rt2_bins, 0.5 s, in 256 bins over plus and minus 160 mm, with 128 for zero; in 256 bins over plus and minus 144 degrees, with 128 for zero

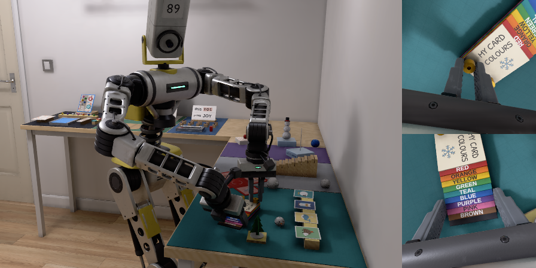R 491 -187 16, -12 66 -75, 98 18 0, 70. L 492 -61 41, 0 0 -100, -73 -68 0, 17. Base. Camera 1053 -1014 512, -62 75 -24, 77 63 0

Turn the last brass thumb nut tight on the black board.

0 128 128 128 128 128 128 112 128 128 129 128 128 150 181 128 128 128
